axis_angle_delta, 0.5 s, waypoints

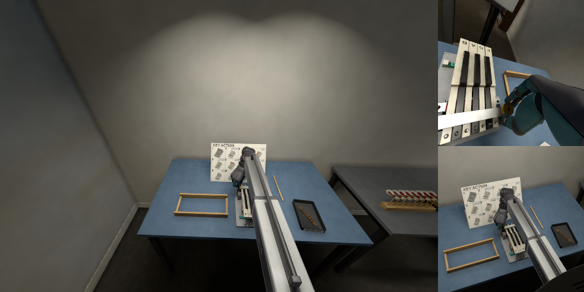R 712 58 114, 5 -5 -100, -76 65 -7, 19, tips 14 29 122, 24 64 123, 6 64 122, -8 30 74, -17 31 65. Base. Camera 43 174 872, 83 2 -56, 3 -100 0

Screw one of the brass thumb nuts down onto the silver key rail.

position: 0.0 0.1 0.0; rotation: -0.01 0.00 -1.00 56.1; gripper: 0.4; thumb: 0.4 2.4 -0.9; index: -0.2 -1.3 -0.3; middle: -0.1 -1.0 -0.4; ring: 0.0 -0.2 -0.7; little: 0.1 -0.1 -0.6
base: 0.0 0.0 0.0
